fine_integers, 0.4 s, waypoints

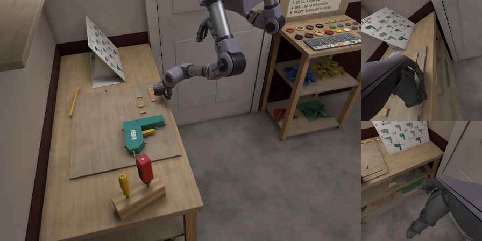R 222 -65 1049, -37 43 -82, 92 6 -39, 96, tips 15 -12 123, 26 105 124, 5 106 125, -16 106 122, -40 102 103. L 208 344 885, 0 -1 -100, -99 16 0, 0, tips 15 -36 108, 21 -54 110, 5 -44 68, -12 -41 60, -27 -39 55. Base. Camera -633 1236 1846, 47 -56 -68, -79 -61 -4
22209,-6463,104927,-18226,-17605,-496,9600,1502,-1205,12306,2592,10543,12443,500,10634,12532,-1610,10619,12174,-3972,10203,10318,20754,34407,88535,20285,-23918,71,0,1547,-3589,10803,2146,-5382,10961,500,-4351,6841,-1150,-4094,6038,-2737,-3878,5525,0,0,0

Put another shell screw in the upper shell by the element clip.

22202,-6425,104917,-18226,-17606,-496,9600,1499,-1201,12307,2592,10539,12445,500,10631,12533,-1610,10615,12175,-3972,10200,10320,20699,37570,88914,22676,-21707,79,0,1605,-3724,10774,2153,-5187,10848,500,-4351,6891,-1149,-4096,6028,-2705,-3806,5587,-6,28,2
